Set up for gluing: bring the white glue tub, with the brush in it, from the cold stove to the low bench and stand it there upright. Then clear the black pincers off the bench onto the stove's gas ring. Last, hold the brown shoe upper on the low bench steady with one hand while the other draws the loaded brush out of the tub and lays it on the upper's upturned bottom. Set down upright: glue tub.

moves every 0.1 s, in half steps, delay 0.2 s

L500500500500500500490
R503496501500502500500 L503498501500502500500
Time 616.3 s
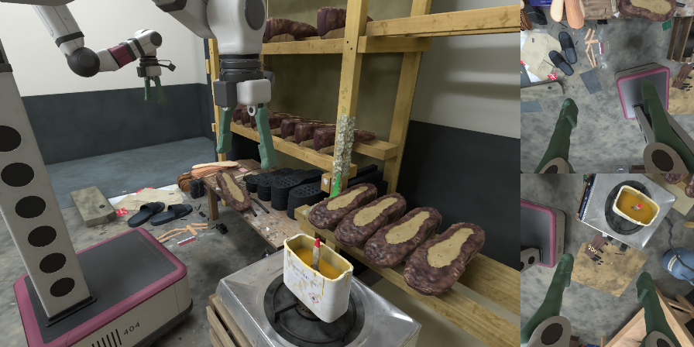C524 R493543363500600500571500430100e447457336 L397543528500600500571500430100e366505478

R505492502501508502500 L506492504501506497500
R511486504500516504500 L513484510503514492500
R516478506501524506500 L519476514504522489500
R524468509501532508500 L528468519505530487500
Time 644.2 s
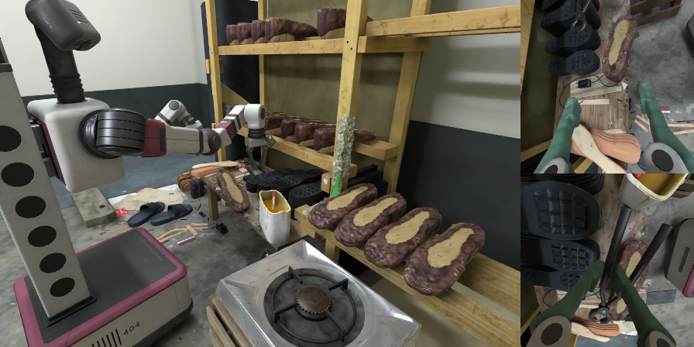C524 R496606508502600499412502453011e457565462 L439599552558576473435524428090e367588529

hold
hold
hold
hold
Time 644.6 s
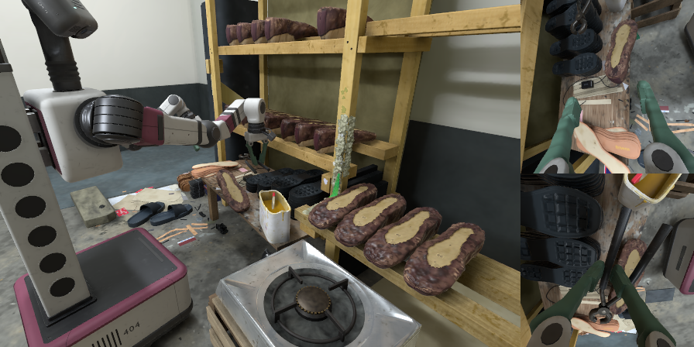C524 R496602507502600499412502453011e457558461 L439595552558576473435524428090e367581528

R499494498
R504496494503502503500
R511498489508504503500
R522500480512508503500 L500498500
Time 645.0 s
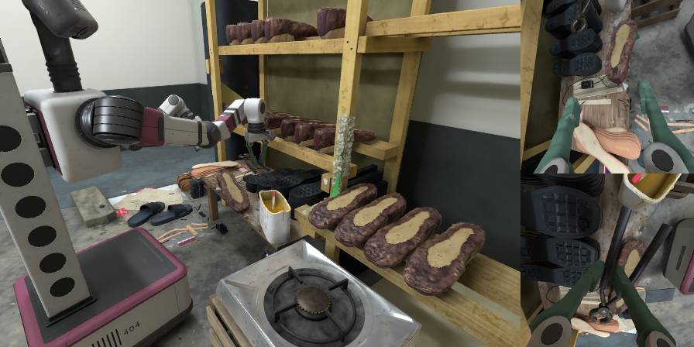C524 R496602507502600499411502454011e457559461 L439595552558576473435524428090e367582528

R530500468515512504500
R540500452519516505500
R548502440522520506500
R549502431522520506500
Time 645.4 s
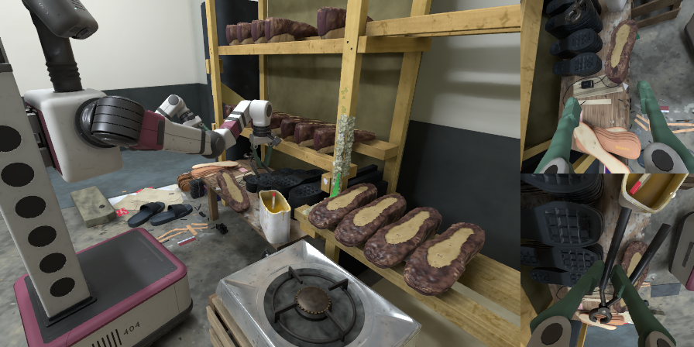C524 R502602502500600510408504461011e461565456 L439595552558576473435524428090e367582528

R546498424521520504500
R539498418516522502500
R534498416512520503500
R526498413508518503500
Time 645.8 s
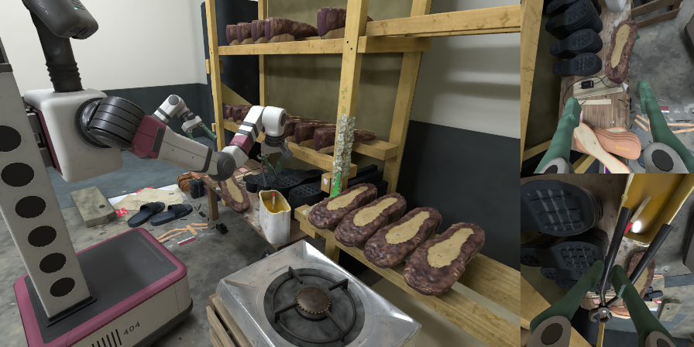C524 R513603483501596527402506479011e471578432 L439595552558576473435524428090e367582528

R518498410505518502500
R513498408503516503500
R508500407502514504500
R506504406497512503500
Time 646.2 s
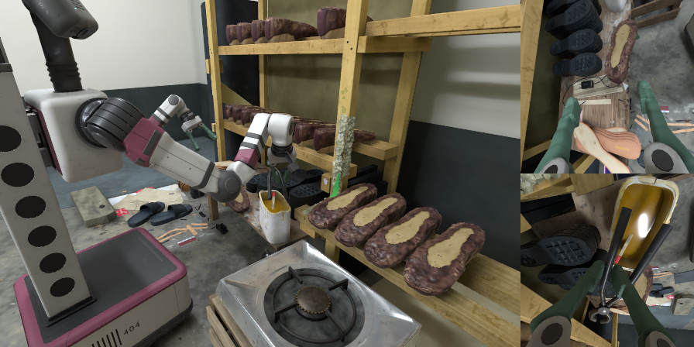C524 R517603466503595532401506491011e475582416 L439595552558576473435524428090e367582528

R503506405495512504500
R501508406495510504500
R499510407494508502500
R499512407492508501500
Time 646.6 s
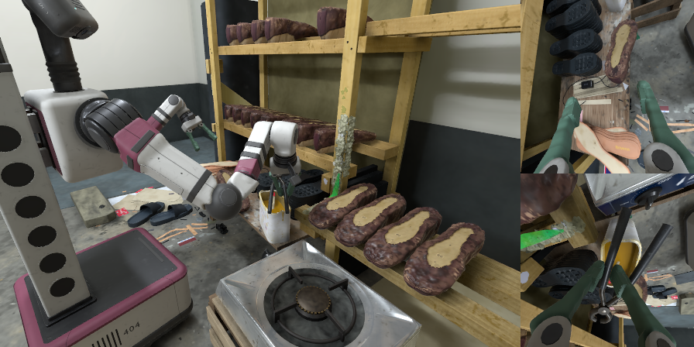C524 R518604445503595529400503501011e478580391 L439595552558576473435524428090e367582528

R499514407490508502500
R501518406490508502500
R502522408492508501500
R502522408492508501500
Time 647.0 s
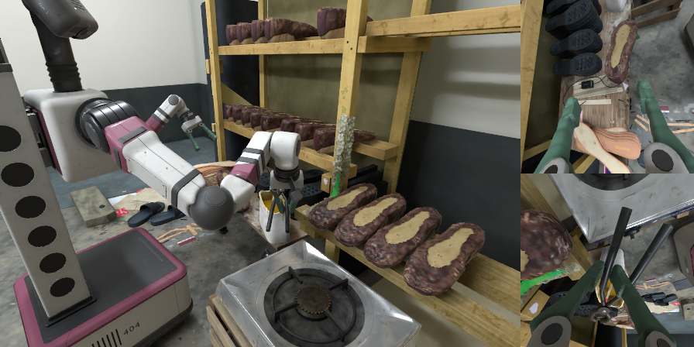C524 R518608425504597523400502507011e476571369 L439595552558576473435524428090e367582528

R502524408490508502500
R502524408490508502500
R503526410490508502500
R503526410490508502500
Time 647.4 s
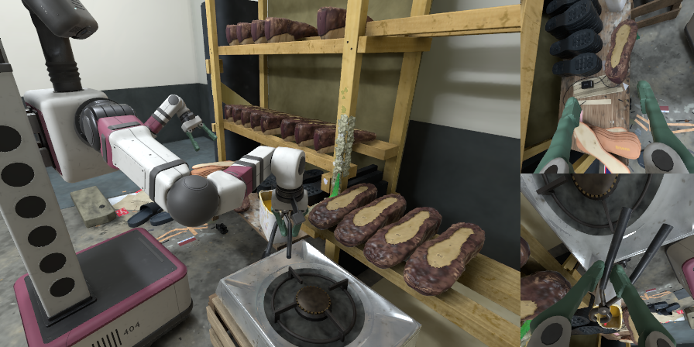C524 R518614404504599516401502513011e471558354 L439595552558576473435524428090e367582528

R503526410488508503500
R503526410487508501500
R501524415487508501500
R500520428488508503500
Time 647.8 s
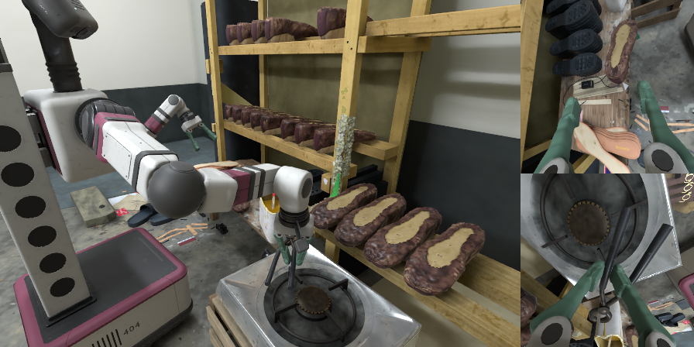C524 R519621381503600507402501519011e466548346 L439595552558576473435524428090e367582528

R500516444490506502500
R501512461492504501500
R501506476494502502500
R500500489498502501500
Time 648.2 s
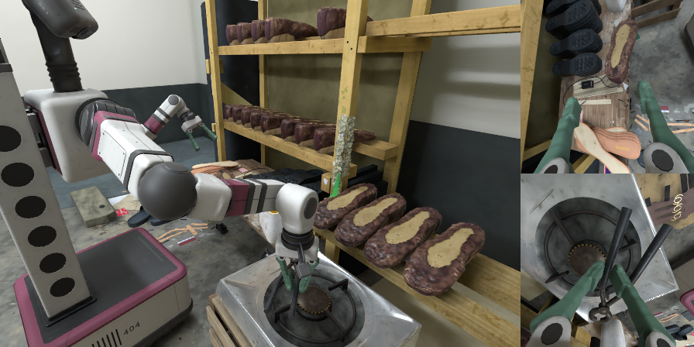C524 R519625369502600500403502524011e465549345 L439595552558576473435524428090e367582528

hold
hold
hold
hold
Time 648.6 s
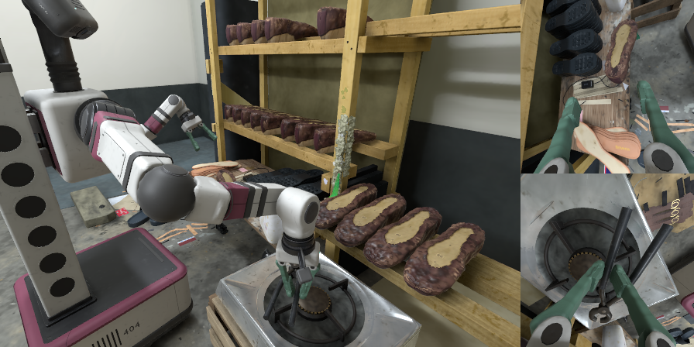C524 R519626367501600498403501525011e464550344 L439595552558576473435524428090e367582528

hold
hold
R500496500
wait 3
R500502500
R503508501
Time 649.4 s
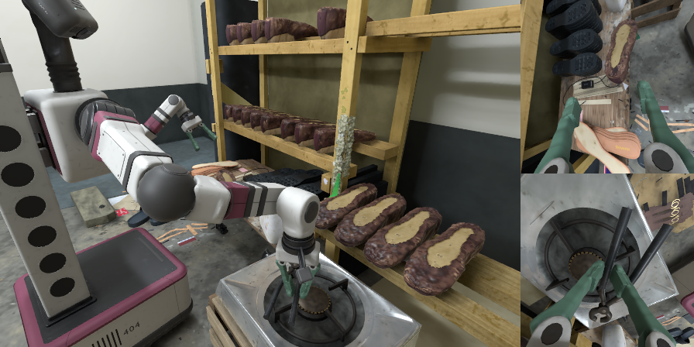C524 R519626367501600498403502525011e464549344 L439595552558576473435524428090e367582528

R503516501
R502522499
R502522499
R500520500
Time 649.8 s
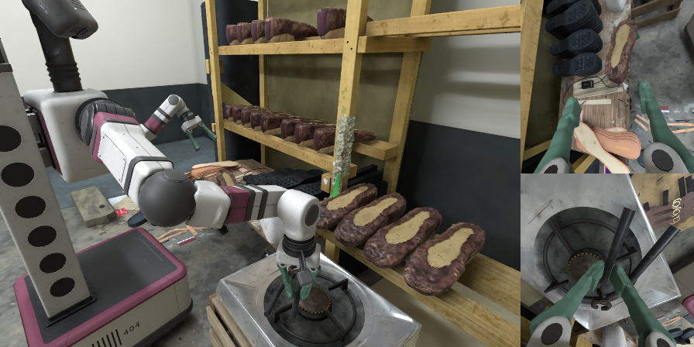C524 R519628367501600499403501525011e464553345 L439595552558576473435524428090e367582528

R500514500
R499508498
R500504500
R500502500
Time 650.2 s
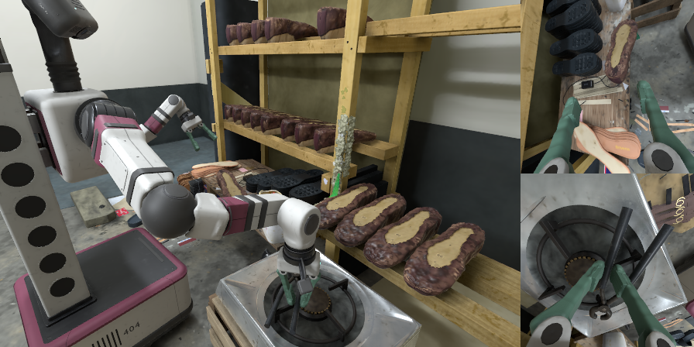C524 R520632367501600499403501524011e463559346 L439595552558576473435524428090e367582528

hold
hold
R500500500499500498514
hold
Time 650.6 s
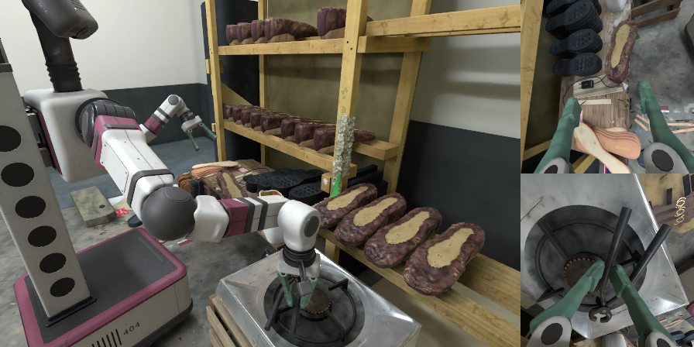C524 R520633367501600499403501525011e463560347 L439595552558576473435524428090e367582528

R500500500
hold
hold
hold
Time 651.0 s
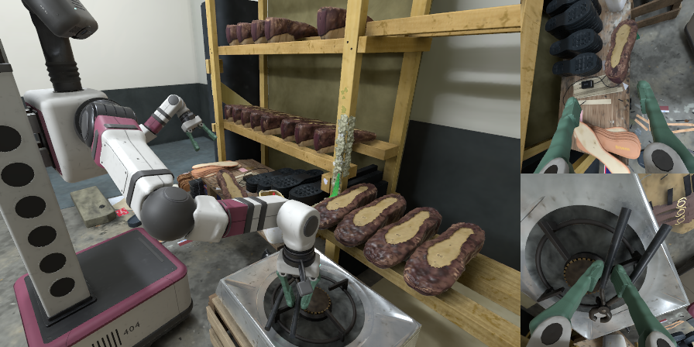C524 R520633367502600498403502524018e463560347 L439595552558576473435524428090e367582528

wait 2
R500498500
R500496500
R500488500
R499476503
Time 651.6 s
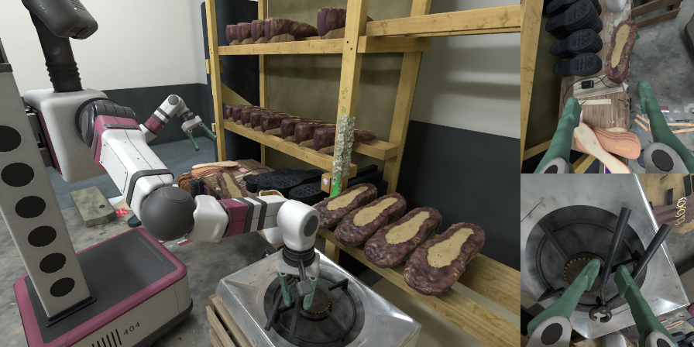C524 R520633367502600498403502525025e463560347 L439595552558576473435524428090e367582528

R498464512500498500500
R498456527504496500500
R497456549508494499497
R494462572511492495500
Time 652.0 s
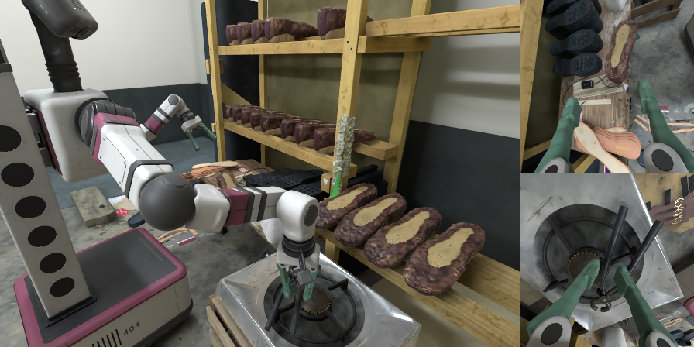C524 R520627369502600499403502524025e464554345 L439595552558576473435524428090e367582528

R493470590515490494500
R494476603517488493500 L502504499
R494480609517488493500 L507510495501502502500
R493480610517488493500 L510520493501506502500
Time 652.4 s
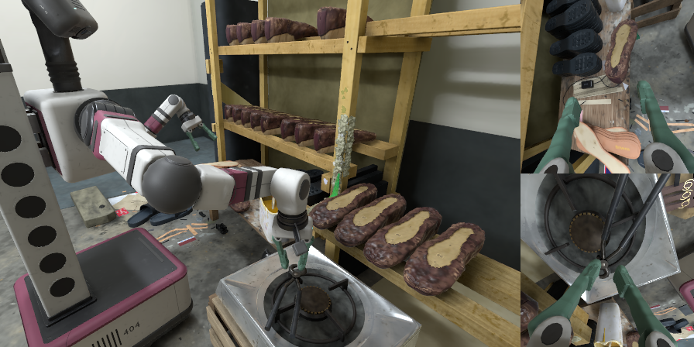C524 R518619389506599509401505516022e467548346 L439596552558576473435524428090e367582528

R492480608517488493500 L514528492502508504500
R489478607514488492500 L519534488502508504500
R487478606514488492500 L520538487503510503500
R484480605513490494500 L520540487503510503500
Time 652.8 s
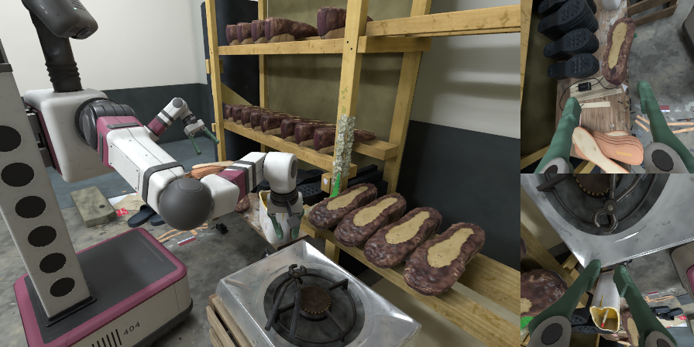C524 R517614410510597520401509509022e469558351 L441600551556578471431523432090e370582526

R482484606511494495500 L520540487504510505500
R480488606508496494500 L520540487502510506500
R480496606508498494500 L522538486502510506500
R480504606507502497500 L520538487503510503500
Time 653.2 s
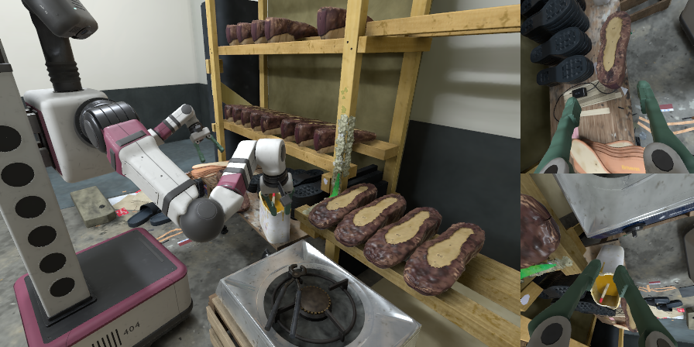C524 R513610433513595529401513504022e470577367 L446609547551580468425523438090e376583522

R482510599504504498500 L519538488503510503500
R483512588504504498500 L517534488502508504500
R488510568 L514524492502506504500
R491508545502502499500 L508516494503504501500
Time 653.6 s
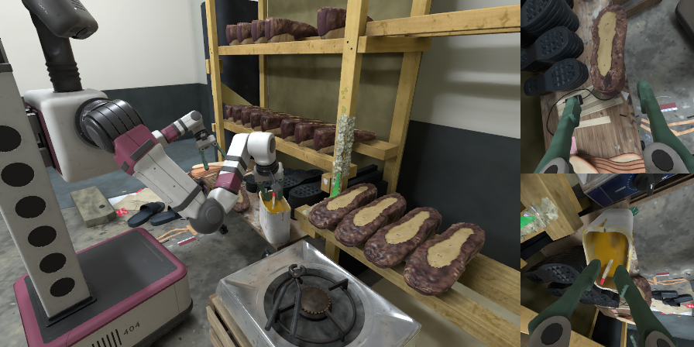C524 R509611456516593533401515505022e466593397 L450618545546582465420521444090e383582519

R495504524 L506508498503502501500
R498502510
hold
hold
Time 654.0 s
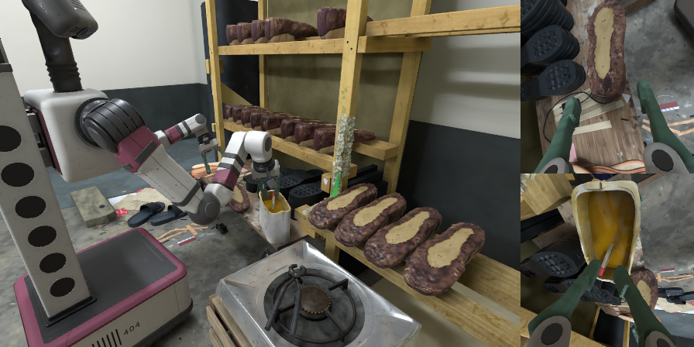C524 R508613465517593534401515507022e461596411 L452621544543583465418521447090e386580518

hold
hold
hold
R499500498
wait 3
R502506504498502501500 L503510497500500500495
R503514507494504502500 L509520492
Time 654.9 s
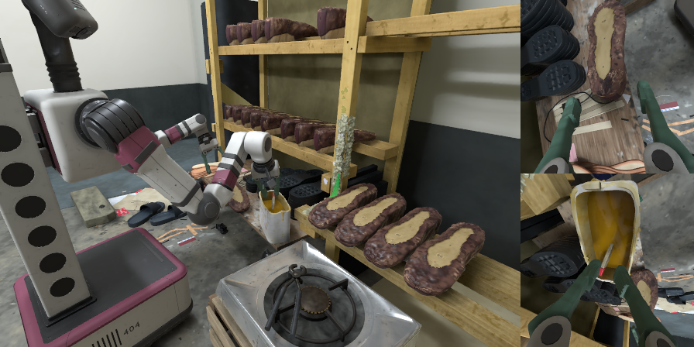C524 R508613464517593534401515507022e461596411 L452621544544583465418521447090e386580518

R505522511493506503500 L516532487
R506526513491506504500 L518540486
R506526513491506504500 L518540486
R504524509491504504500 L517532488
